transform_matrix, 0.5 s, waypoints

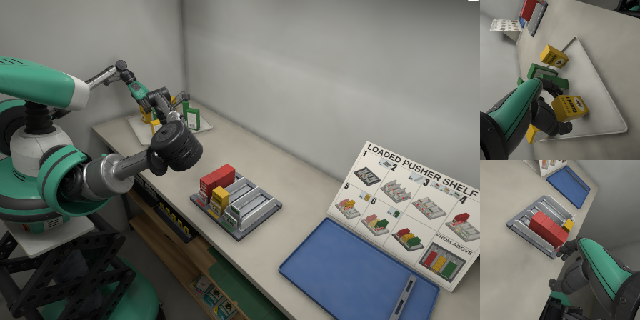R 405 -220 165, 5 16 -99, -5 -99 -16, 51, tips 15 14 124, 24 80 126, 6 80 125, -10 40 66, -22 39 60. L 623 314 90, 32 9 -94, 11 98 13, 64, tips 15 -8 124, 24 -86 126, 7 -86 125, -10 -41 66, -21 -39 60. Base. Camera -138 -864 772, 65 46 -60, 61 -79 6
right matrix: 0.997 -0.054 0.050 0.405 -0.062 -0.985 0.160 -0.220 0.041 -0.163 -0.986 0.165; gripper: 0.051; thumb: 0.015 0.014 0.124; index: 0.024 0.080 0.126; middle: 0.006 0.080 0.125; ring: -0.010 0.040 0.066; little: -0.022 0.039 0.060
left matrix: -0.941 0.112 0.320 0.623 0.148 0.985 0.090 0.314 -0.305 0.132 -0.943 0.090; gripper: 0.064; thumb: 0.015 -0.008 0.124; index: 0.024 -0.086 0.126; middle: 0.007 -0.086 0.125; ring: -0.010 -0.041 0.066; little: -0.021 -0.039 0.060
base: 0.000 0.000 0.000

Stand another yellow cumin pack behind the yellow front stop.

right matrix: 0.997 -0.054 0.051 0.405 -0.062 -0.985 0.160 -0.220 0.041 -0.163 -0.986 0.165; thumb: 0.015 0.013 0.124; little: -0.021 0.039 0.059
left matrix: -0.941 0.112 0.320 0.622 0.148 0.985 0.089 0.314 -0.306 0.131 -0.943 0.085; gripper: 0.063; thumb: 0.015 -0.010 0.124; index: 0.024 -0.084 0.126; middle: 0.007 -0.084 0.125; little: -0.022 -0.040 0.059
